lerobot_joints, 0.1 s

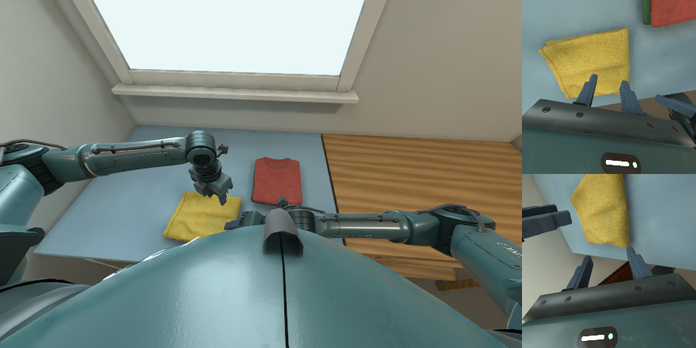R joints 48 29 -94 121 31 -44 108, 276 88 120, 13 72 -68, -8 -68 -73, 61. L joints 65 46 -85 118 68 -88 44, 370 169 142, 0 4 -100, -46 -89 -3, 41. Torso joints 495. Base. Head 5 52. Camera 104 6 616, 61 5 -79, 9 -100 0
{"right_j1.pos": 47.9, "right_j2.pos": 28.8, "right_j3.pos": -93.9, "right_j4.pos": 121.4, "right_j5.pos": 31.1, "right_j6.pos": -44.3, "right_j7.pos": 108.3, "right_grip.pos": 55, "left_j1.pos": 65.3, "left_j2.pos": 46.3, "left_j3.pos": -85.3, "left_j4.pos": 117.8, "left_j5.pos": 68.2, "left_j6.pos": -88.4, "left_j7.pos": 44.2, "left_grip.pos": 37, "t1.pos": 495.2, "forward.pos": 0.0, "left.pos": 0.0, "turn_left.pos": 0.0, "pan.pos": 5.1, "tilt.pos": 51.9}

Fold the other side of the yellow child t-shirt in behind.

{"right_j1.pos": 47.9, "right_j2.pos": 28.8, "right_j3.pos": -93.9, "right_j4.pos": 121.4, "right_j5.pos": 31.1, "right_j6.pos": -44.3, "right_j7.pos": 108.3, "right_grip.pos": 53, "left_j1.pos": 66.7, "left_j2.pos": 44.4, "left_j3.pos": -86.0, "left_j4.pos": 115.2, "left_j5.pos": 68.8, "left_j6.pos": -89.1, "left_j7.pos": 35.1, "left_grip.pos": 37, "t1.pos": 495.2, "forward.pos": 0.0, "left.pos": 0.2, "turn_left.pos": 0.0, "pan.pos": 5.1, "tilt.pos": 51.9}
